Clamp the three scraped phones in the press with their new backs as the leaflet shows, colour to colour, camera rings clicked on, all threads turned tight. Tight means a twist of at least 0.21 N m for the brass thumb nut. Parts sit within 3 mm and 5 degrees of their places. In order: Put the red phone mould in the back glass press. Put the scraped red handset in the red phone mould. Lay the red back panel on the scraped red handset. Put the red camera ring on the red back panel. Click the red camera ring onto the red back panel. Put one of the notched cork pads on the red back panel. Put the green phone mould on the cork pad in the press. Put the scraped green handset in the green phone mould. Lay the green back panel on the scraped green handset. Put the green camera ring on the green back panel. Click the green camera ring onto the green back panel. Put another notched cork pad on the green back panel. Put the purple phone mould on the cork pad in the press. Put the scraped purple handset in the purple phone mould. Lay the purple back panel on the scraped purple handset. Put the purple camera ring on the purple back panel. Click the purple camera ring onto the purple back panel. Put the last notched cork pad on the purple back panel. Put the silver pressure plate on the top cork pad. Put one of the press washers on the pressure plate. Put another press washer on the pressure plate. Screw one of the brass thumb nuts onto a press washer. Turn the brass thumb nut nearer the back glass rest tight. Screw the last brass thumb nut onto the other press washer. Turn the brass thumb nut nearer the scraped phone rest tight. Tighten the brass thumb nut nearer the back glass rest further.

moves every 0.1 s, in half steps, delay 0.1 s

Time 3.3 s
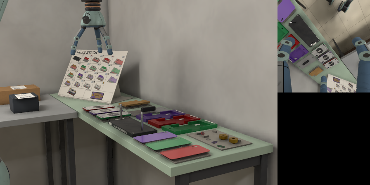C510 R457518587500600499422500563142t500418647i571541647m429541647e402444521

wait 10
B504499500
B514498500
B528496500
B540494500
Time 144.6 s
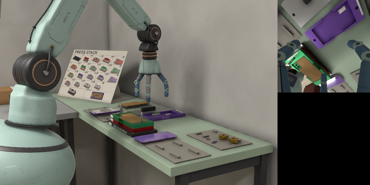C510 R511565607501600500575499434124t500430647i561535646m440535646e455451562

R531508537500548500500
R526520528500538500500
R517534519502524501500
R509554512502512501500
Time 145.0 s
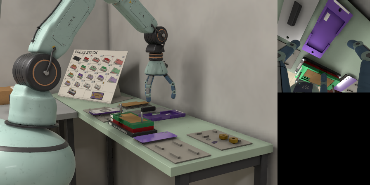C510 R517568614500600499550499414124t500430647i561535646m440535646e461456568

R505568504
R502568501
R500556500
R498530499
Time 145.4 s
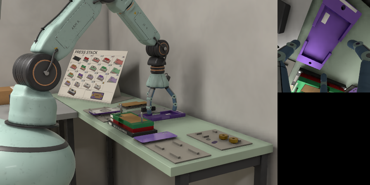C510 R518580615500600500547500412124t500430647i561535646m440535646e466463572

R498510499
hold
hold
R500510500
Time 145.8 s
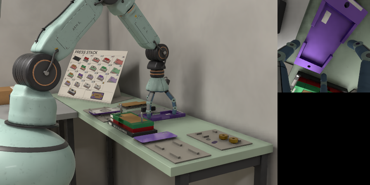C510 R518584615500600500548500412124t500430647i561535646m440535646e468464574

R501520498
R503522499
R502518501498502499500
R500512500
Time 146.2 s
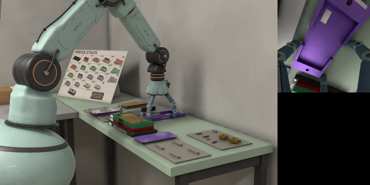C510 R518588615500600500548500412124t500430647i561535646m440535646e469466574

hold
hold
hold
Rm499500500
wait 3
Rt500505500i495497500m504498500
Rt500518502i492495500
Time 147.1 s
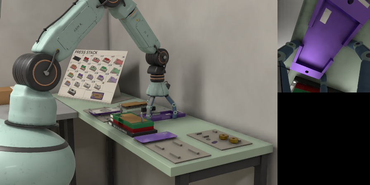C510 R518589615500600499547499412125t500430647i561535646m439535646e469467575

Ri490495500m505498500
Ri491495501m504497501
R501502498i493494501m506494501
Ri495492502m506492502
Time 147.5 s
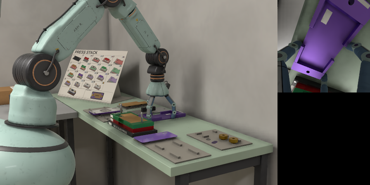C510 R518589615500600500547500412116t500435648i554534646m442535646e469466575

Rt500513501i499491502m507490502
Ri501490502m507488502
Ri503490501m507486501
hold
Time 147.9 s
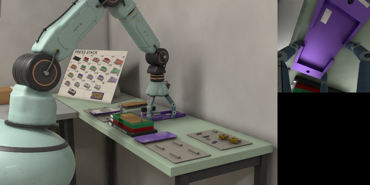C510 R518589615500600499547499412115t500434648i555533647m444534647e469466575

hold
R500494500
R500484500
R499470502
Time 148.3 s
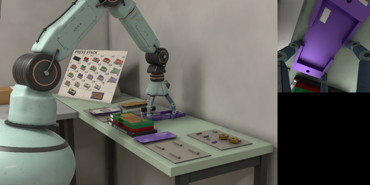C510 R518588615500600499547499412115t500433648i557531648m445533647e469466575

R499458502
R500452500
R501458498
R502474501
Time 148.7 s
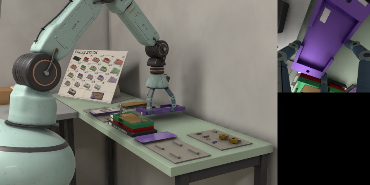C510 R518581615500600499547499412115t500433648i557531648m445533647e466463573

hold
hold
hold
R500470500
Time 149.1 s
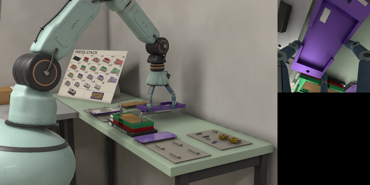C510 R518578615500600499547499412115t500433648i557531648m445533647e465461572

R498444499503498499500
R496440492503494499500
R493452485500488500500
R487468472500476500500
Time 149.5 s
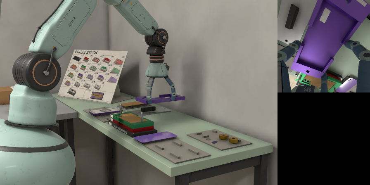C510 R517568614500600500550499413115t500433648i557531648m445533647e462457569

R479482458500462500500
R476490453502452501500
R476496453502448501500
R478498454500446500500
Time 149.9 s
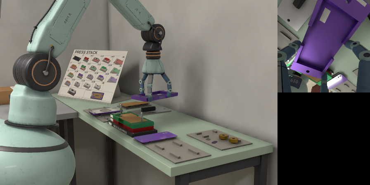C510 R514565607500600500570500428115t500433648i557530648m445533647e457452563

R478498456500446500500
R479498458500446500500
R479498458500446500500
R479498458500446500500
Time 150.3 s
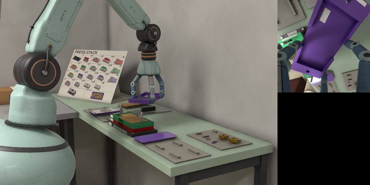C510 R508565596500600500595500467115t500433648i557530648m445533647e453448558

R479498458502446501500
R479498457502446501500
R478498454500446500500
R475498451500446500500
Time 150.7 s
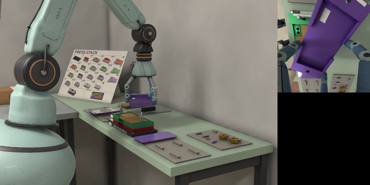C510 R504565587500600501600500503115t500433648i557530648m445533647e448444553

R475500451500448500500
R480504461500460500500
R486508474500474500500
R493506485500486500500
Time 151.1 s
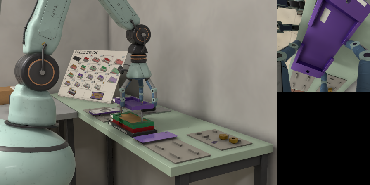C510 R499565577500600501592500539115t500433648i557530648m445533647e444442549

hold
R498498499499500502500
hold
hold
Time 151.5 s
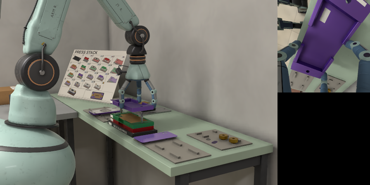C510 R498566576500600501589500545115t500433648i557530648m445533647e443442548

R500504500502500501500
R500508500
R500510500
R500510500501500503500
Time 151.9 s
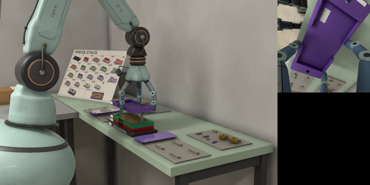C510 R498568576500600502590500545115t500433648i557530648m445533647e444442549

R500510500
R500508500502500501500
R500504500
hold
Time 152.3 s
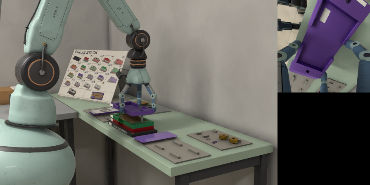C510 R498570576499600502589500545115t500433648i557530648m445533647e446443550

hold
R498514499
R498530499
R500530500
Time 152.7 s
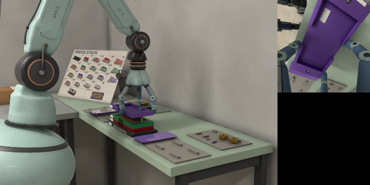C510 R498573575499600502589500545115t500433648i557530648m445533647e447443550

R500522500
R501522498
R500522500
hold
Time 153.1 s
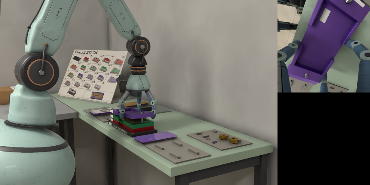C510 R498576575499600503589500545115t500433647i559530647m447532647e450445552

R498504499
R500500500501500498500
R500500500
hold
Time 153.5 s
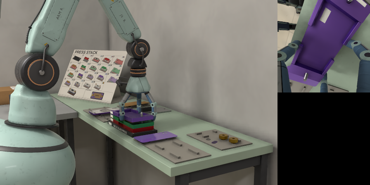C510 R498578576499600504589499545115t500432647i559531647m447532647e451445552

hold
R500498500499500502500
R500498500499498502500
R500500500500498500500
hold
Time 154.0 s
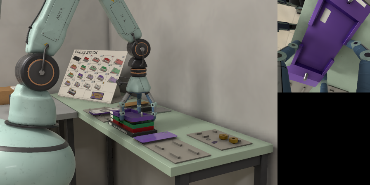C510 R498578576498600504589500546115t500432647i559531647m447532647e451445552

R500500500502500501500
R501502498
R501502498502500501500
R500502500501500503500
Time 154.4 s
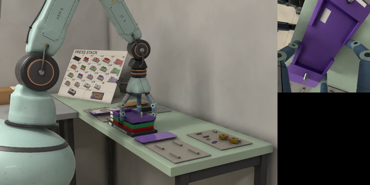C510 R498578576498600505589499546115t500432647i559531647m447532647e452445552

R500502500501500503500
R500504500504500501500
R500504500
R501502498501500503500
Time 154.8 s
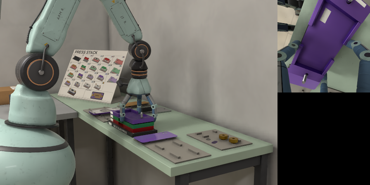C510 R498579576497600508589499546115t500433647i559531647m447532647e453446552

hold
R500500500
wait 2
R500502500t500512501i498502499m497501499
Rt500504501i499501500m499500500
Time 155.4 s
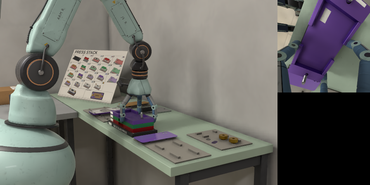C510 R498579576496600508589500546115t500432647i559531647m447532647e453446552

Rt500499500i501500500m499500500
Rt500496500i504499501m498500501
Rt500495500i505501501m496501501
Rt500492499i508505500m490504500
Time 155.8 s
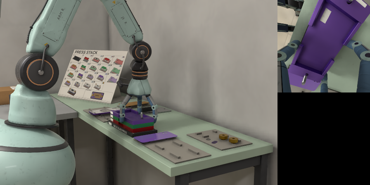C510 R498580576496600508589500546118t500431647i559533647m446534647e453446552

Rt500495499i504504499
Rt500498499i500502499
R500498500t500501500i499501499
R498490499
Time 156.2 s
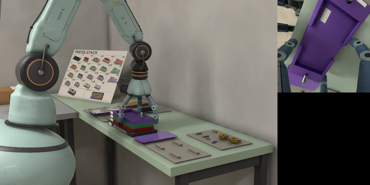C510 R498580576496600508589500546135t500424647i566536647m436537647e453446552

R498478499i500501500
R500464500
R502454501
R500452500
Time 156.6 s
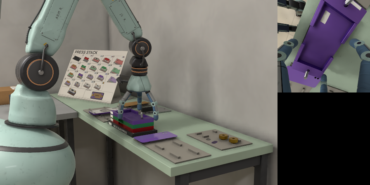C510 R498575576496600508589500546134t500425647i565537647m435538647e450444551

R500460500
R500476500
R500492500500500500500
hold
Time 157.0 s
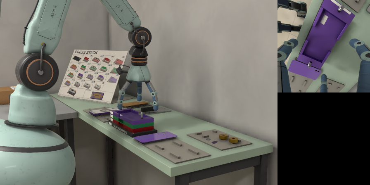C510 R498567576496600508589500546134t500425647i565538647m435538647e444442548

hold
hold
R494496511500506500500t500506500i495497500m504497499
R485490524498514499500t500512500i490494500m509494499
R472492547497528501500t500511500i490494500m509494500
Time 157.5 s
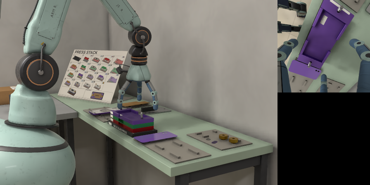C510 R498566576496600508590500545132t500426647i564537647m437537647e444442548

R461496567497542503500t500507500i490494500m510494500
R456500576497550503500t500505500i496498500m505498500
R454500575497554503500t500504500i496498500m504498500
R455500573497556503500t500506500i496498500m504498500
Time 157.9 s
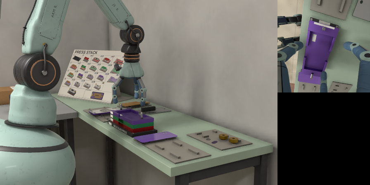C510 R490565589497600506598502518106t500438647i552530647m448530647e441441550

R458500570497556503500i486492500m514492500
R459500566497556501500t500501500i498499500m502499500
R459500566497558501500t500502500i495497500m505497500
R459502566497558501500t500501500i505503500m495503500
